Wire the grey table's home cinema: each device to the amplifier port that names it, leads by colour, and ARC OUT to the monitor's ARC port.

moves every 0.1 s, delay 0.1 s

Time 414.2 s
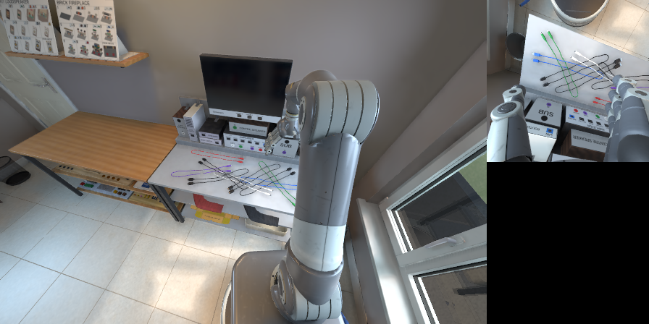C547 R553636403500600500400500497153t500408676i530590678m500590678r470590678e537534312

hold
Ri500503499r500503499
Ri500513494r500513494
Ri500520490r500520490
Ri500528482r500528482
Ri500522485r500522485
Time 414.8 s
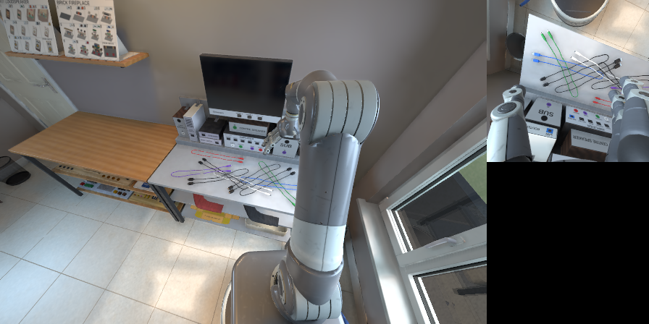C547 R553636403500600500400500497153t500408676i530609669m500590678r470609669e537534312

Ri500515489r500515489
Ri500508494r500508494
hold
Rt500501500m500499500
R499499493t500509500m500491500
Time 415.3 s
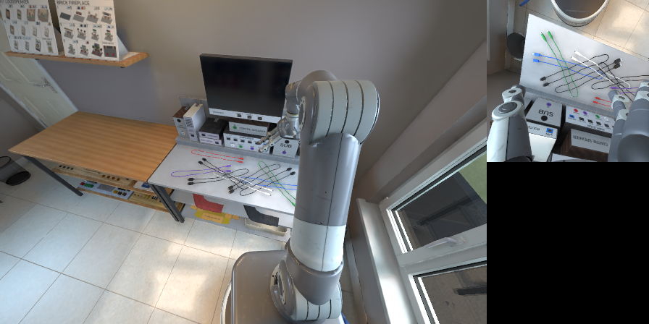C547 R553636403500600500400500497153t500407676i530624658m500590678r470624658e537534312

R497498483500501500500t500512500m500488500
R494497470t500511500m500489500
R491495459500501500500t500509499m500490499
R490495452500502500500t500508499m500489499
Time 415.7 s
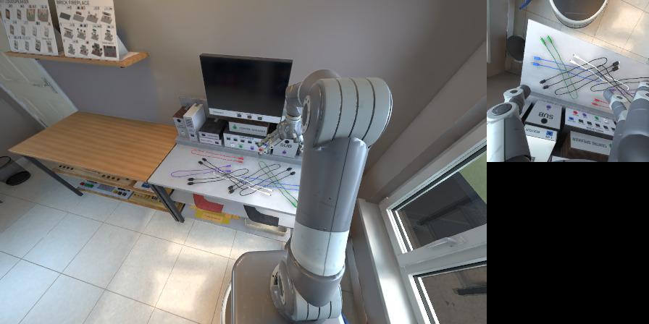C547 R551636394500600500400500498135t500419676i530624658m500577679r470624658e537528300

R491495449500502500500t500507500m500489500
R490495448499502500500t500507500m500488500
R490494448499502500500t500507500m500488500
R490495451499502500500t500507500m500488500
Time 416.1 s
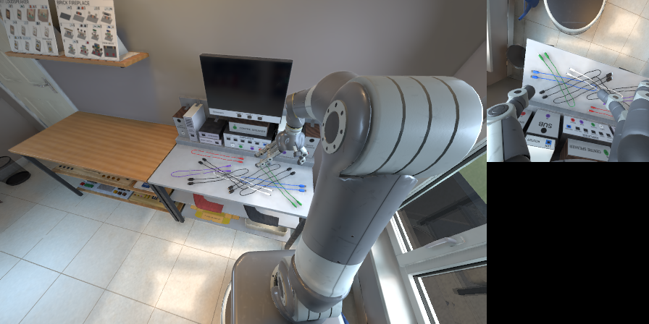C547 R546633371500600501400500501114t500427676i530624658m500564678r470624658e537522278

R491495454498502500500t500508500m500488500
R493496463498502500500t500508499m500488499
R495497475t500509500m500488495
R497499486t500510500m500488489
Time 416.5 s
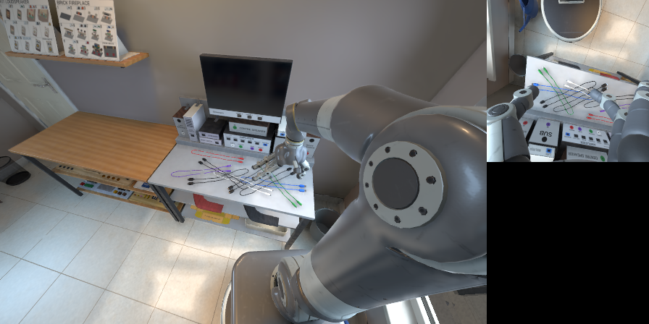C547 R542631353500600501400500504091t500435676i530624658m500549678r470624658e538520262

R499500495t500510500m500486483
Rt500510500m500489487
Rt500509499m500490492
Rt500511493m500491498
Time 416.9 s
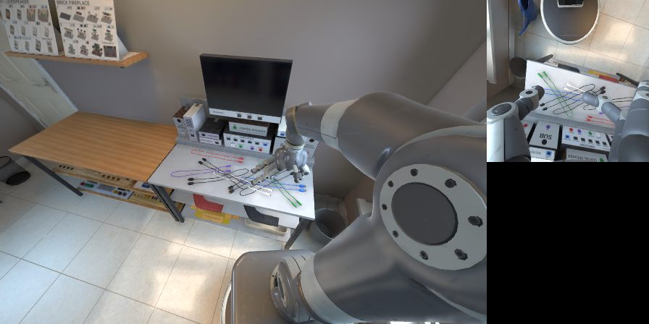C547 R542631351500600500400500504064t500446676i530624658m500533661r470624658e538520261

Rt500512489m500494500
Rt500512485m500495500
Rt500513487
Rt500510492 B500500505
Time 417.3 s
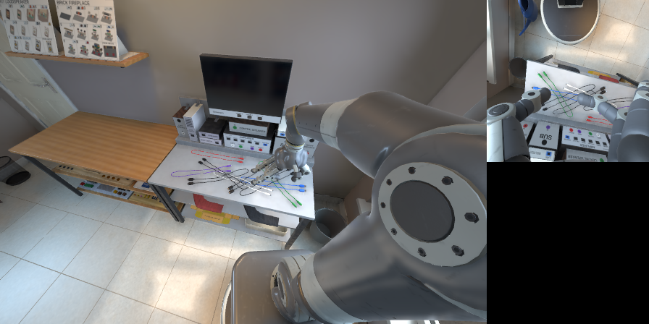C547 R542631351500600500400500504042t500461664i530624658m500526660r470624658e538520261

Rt500508496 B500500514
Rt500506499 B500500525
Rt500505500 B500500535
B500500544
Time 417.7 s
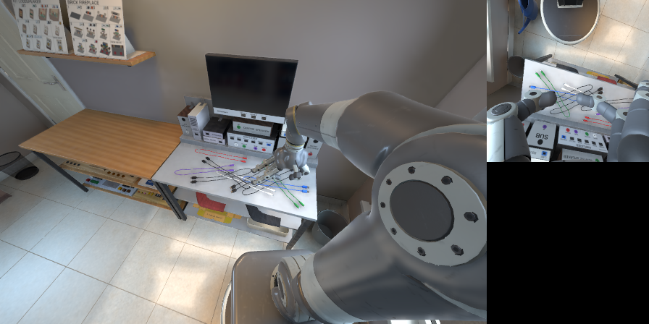C547 R542631351500600500400500504031t500471657i530624658m500525660r470624658e538520261

R499500500 B500500552
B500500560
B500500566
B500500571
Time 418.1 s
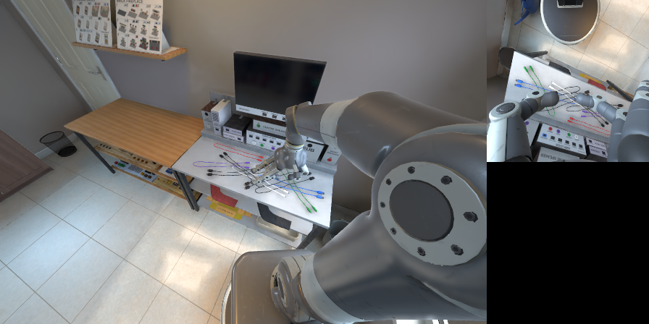C547 R542631351500600500400500504028t500473658i530624658m500525660r470624658e538520261

B500500575
B500500578
B500500578
B500500577
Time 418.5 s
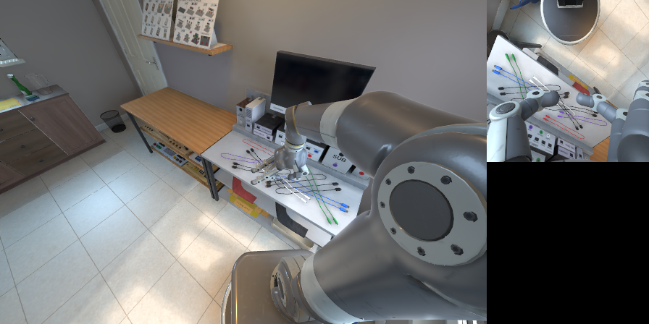C547 R542631351500600500400500504028t500473658i530624658m500525660r470624658e538520261

B500500575
B500500572
B500500567
B500500561
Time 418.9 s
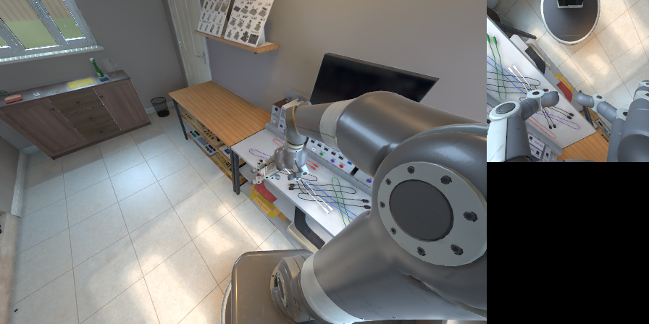C547 R542631351500600500400500504028t500473658i530624658m500525660r470624658e538520261

B500500553
B500500545
B500500536
B500500526
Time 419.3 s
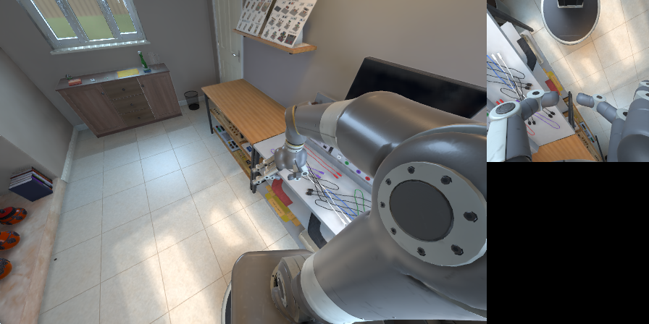C547 R542631351500600500400500504028t500473658i530624658m500525660r470624658e538520261

B500500515
R502500500 B501500506
B506500500
B516500499
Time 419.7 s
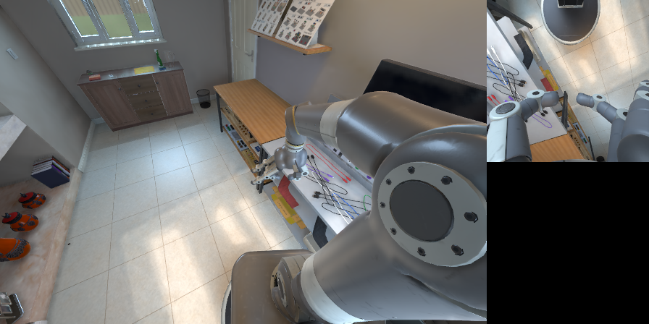C546 R542631351500600500400500504028t500473658i530624658m500525660r470624658e538520262

B527500499
B536500500
B545500500
B552500500
